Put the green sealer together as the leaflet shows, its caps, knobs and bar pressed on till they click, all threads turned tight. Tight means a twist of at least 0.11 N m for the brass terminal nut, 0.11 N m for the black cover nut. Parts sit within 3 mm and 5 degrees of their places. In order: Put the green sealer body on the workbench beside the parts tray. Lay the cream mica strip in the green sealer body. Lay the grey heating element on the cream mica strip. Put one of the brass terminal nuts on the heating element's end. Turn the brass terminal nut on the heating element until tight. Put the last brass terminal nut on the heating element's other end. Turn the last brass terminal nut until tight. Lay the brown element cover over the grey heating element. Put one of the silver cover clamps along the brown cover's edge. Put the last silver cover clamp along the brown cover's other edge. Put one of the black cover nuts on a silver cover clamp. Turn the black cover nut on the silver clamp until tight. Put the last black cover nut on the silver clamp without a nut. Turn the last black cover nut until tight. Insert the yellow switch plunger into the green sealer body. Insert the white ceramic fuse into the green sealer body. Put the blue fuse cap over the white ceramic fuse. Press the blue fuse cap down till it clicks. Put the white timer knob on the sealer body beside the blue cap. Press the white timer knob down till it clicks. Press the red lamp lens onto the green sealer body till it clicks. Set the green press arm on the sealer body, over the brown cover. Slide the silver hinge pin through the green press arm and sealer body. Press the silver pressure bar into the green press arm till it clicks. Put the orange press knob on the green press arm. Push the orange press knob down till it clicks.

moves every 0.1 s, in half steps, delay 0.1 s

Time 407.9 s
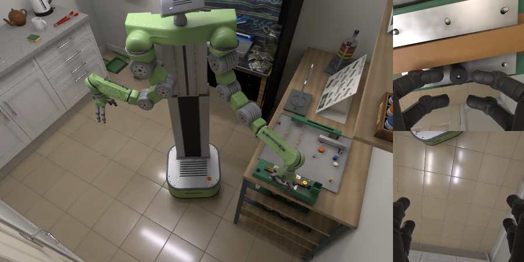C552 R346804521500600500472500404126t518426647i518574647m482574647r482426647e418766509 L603826406500600500575500434030t518521631i518476631m482480631r482520630e557754467

Li500504500
Li500503500
hold
hold
L506498499500452500500
L512498497500414500500t500497500i500503500m500503500r500498500
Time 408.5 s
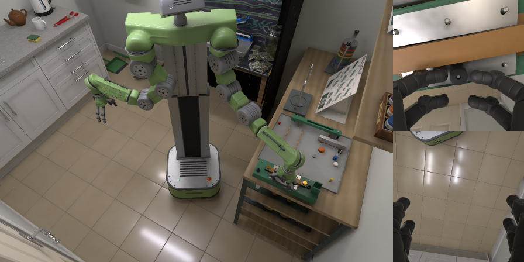C552 R346804521500600500472500404126t518426647i518574647m482574647r482426647e418766509 L603826406500600500582500443025t518521631i518479631m482480631r482520630e558753467

L509498496500432500500t500495500i500505500m500505500r500495500
L504498498500472500500i500505500m500505500
Lt500496500i500505500m500505500r500495500
Lt500502500i500499500m500505500r500495500
Lm500505500
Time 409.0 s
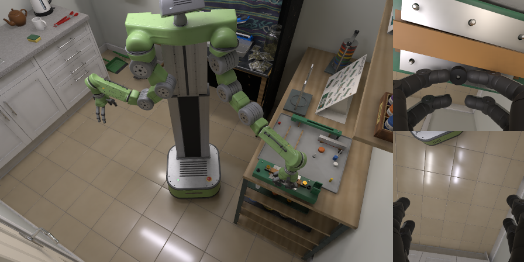C552 R346804521500600500472500404126t518426647i518574647m482574647r482426647e418766509 L605825405500600500596500471018t518517631i518483631m482486631r482514630e559751466

Lm500505499r500495500
Lm500505500r500495501
Lm500505500r500495500
Li500501500m500505500r500495500
Lt500498499i500502499m500501499r500499499
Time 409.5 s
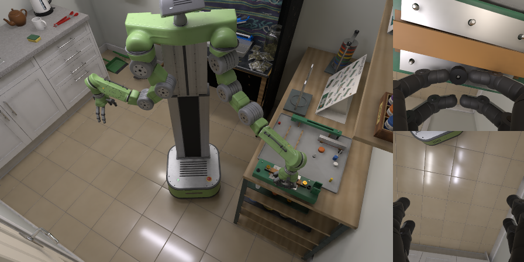C552 R346804521500600500472500404126t518426647i518574647m482574647r482426647e418766509 L605826405500600500596500471021t518519631i518481631m482493631r482508631e559751466

Lt500486493i500519489m500516488r500484488
Lt500476484i500532475m500528473r500471473
Lt500472478i500538464m500534462r500466462
Lm500533464r500466464
Lt500472478m500534464r500465464
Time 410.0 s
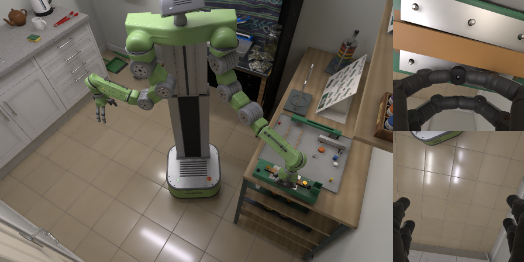C552 R346804521500600500472500404126t518426647i518574647m482574647r482426647e418766509 L605826405500600500596500470015t518514630i518483630m482495628r482506628e559751466

L497498504500502500500t500473477i500539462
L497500504500506500500r500465463
L497500504500510500500
hold
L497500504
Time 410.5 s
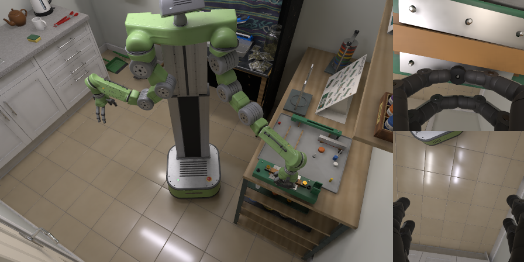C552 R346804521500600500472500404126t518426647i518574647m482574647r482426647e418766509 L605825405500600500594500466014t519514630i518483631m482495629r482505629e559751466

hold
hold
L495500504500522500500
L492500506500538500500
L494500505500530500500
hold
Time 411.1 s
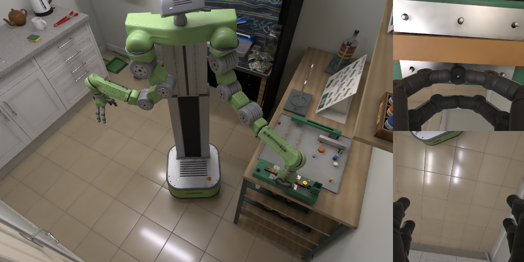C552 R346804520500600500472500404126t518426647i518574647m482574647r482426647e418766509 L604825405500600500587500450014t519514630i518484631m482495629r482505629e558752466

hold
L495500504499522498500
L494500505499538498500
L494500505500530500500
hold
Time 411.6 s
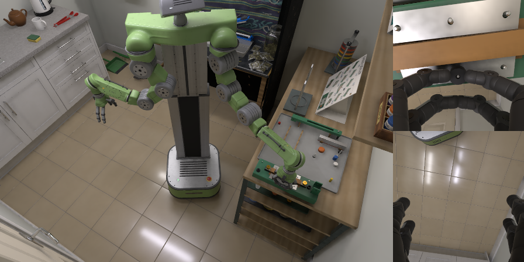C552 R346804521500600500472500404126t518426647i518574647m482574647r482426647e418766509 L603825406500600500576500435014t519514630i518484631m482495629r482505629e557753467

L497500504500504500500
hold
hold
Lt500478483i500533473m500530473r500471473
Lt500492495i500514493m500512493r500488493
Lt500501500i500500501m500501500r500499500
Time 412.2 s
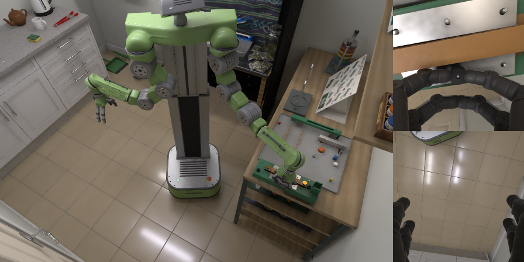C552 R346804521500600500472500404126t518426647i518574647m482574647r482426647e418766509 L603825406500600500575500434014t518514631i518484631m482495629r482505630e557753467

Li500499500m500499500r500501500
Lt500501500i500498500m500499500
Lt500502499i500498499m500498499r500501499
Lt500504499i500494499m500494499r500506499
Lt500507499i500492500m500488500r500513500
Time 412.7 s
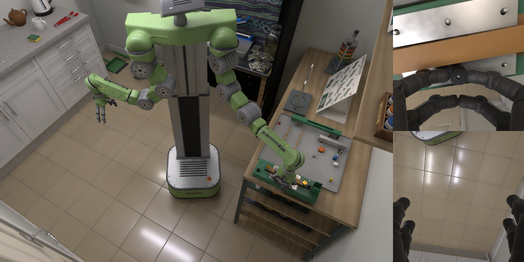C552 R346804521500600500472500404126t518426647i518574647m482574647r482426647e418766509 L603826406500600500575500434021t518518630i518481630m482491629r482508630e557753467

Li500495500m500489501
Lt500501500i500499500m500492501
Lt500498501i500503500
L501498502
Li500503500m500499500
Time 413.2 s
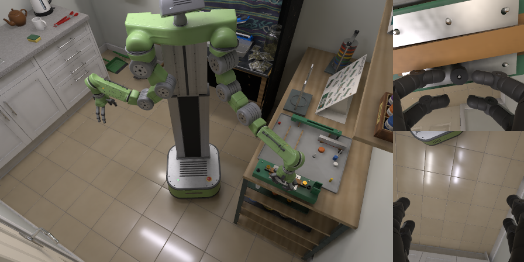C552 R346804521500600500472500404126t518426647i518574647m482574647r482426647e418766509 L603826406500600500575500434027t518521631i518478631m482480630r482520630e557753467

Lt500499500
hold
hold
L505498497500454500500
L511498495500414500500t500497500i500503500m500503500r500498500
L509498496500430500500t500495500i500505500m500505500r500495500
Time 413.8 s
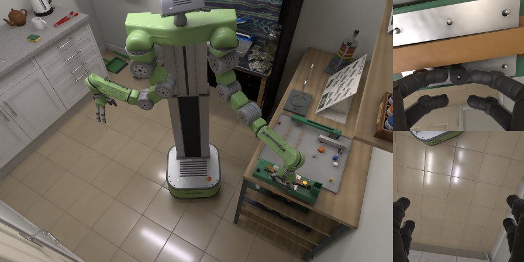C552 R346804521500600500472500404126t518426647i518574647m482574647r482426647e418766509 L604826405500600500591500459024t518520631i518480631m482480630r482520630e558752466

Li500505500
Lt500499500i500500501m500505500r500495500
L499498503t500502499i500499499m500505500r500495500
Li500500499m500505500r500495500
Lm500505500r500495500
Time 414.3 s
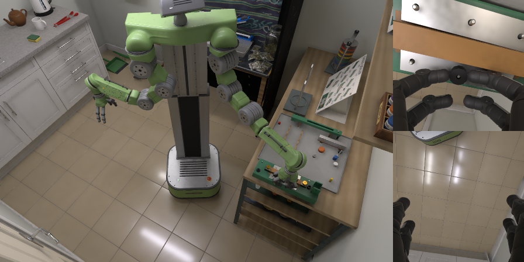C552 R346804521500600500472500404126t518426647i518574647m482574647r482426647e418766509 L605826405500600500595500470021t518518631i518481631m482487630r482513630e559751466

Lm500505500r500495500
Lm500505500r500495500
Lm500505500r500495500
Lt500493498i500508497m500507496r500493496
Lt500482490i500525484m500522482r500479482
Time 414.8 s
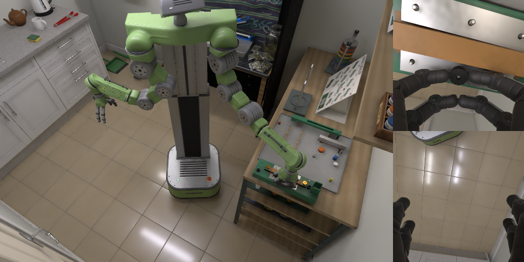C552 R346804521500600500472500404126t518426647i518574647m482574647r482426647e418766509 L605826405500600500595500470021t518519630i518481630m482493631r482507631e559751466

Lt500474482i500535470m500531467r500469467
Lt500473479i500537465m500533463r500467463
Lt500472478i500539464m500534464r500466464
Li500539463r500465464
Lm500535463
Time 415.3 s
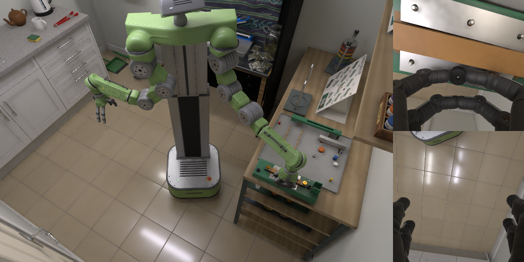C552 R346804521500600500472500404126t518426647i518574647m482574647r482426647e418766509 L605825405500600500595500470016t519515630i518483631m482495629r482505629e559751466

L496500502500504500500t500473476
L496500502500510500500
hold
hold
hold
